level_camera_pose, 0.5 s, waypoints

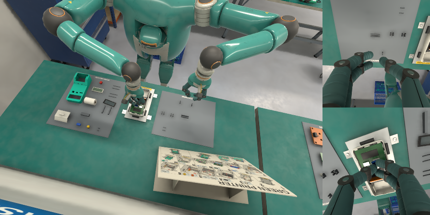R -73 693 381, 1 100 0, -89 1 45, 0, tips 0 -6 144, 12 7 146, -12 4 145. L 188 593 373, 0 100 0, -98 0 20, 12, tips 0 15 146, 12 -14 147, -12 -14 147. Base. Camera 761, 7 89 46, 100 -8 0
R482673345501600500411501545000t500500500i500500500m500500500 L547648343500600500402500520012t500500500i500500500m500500500 B500500500

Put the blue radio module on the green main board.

R481674345500600500411500545000t500503499i500497499m500499500 Lm500501500
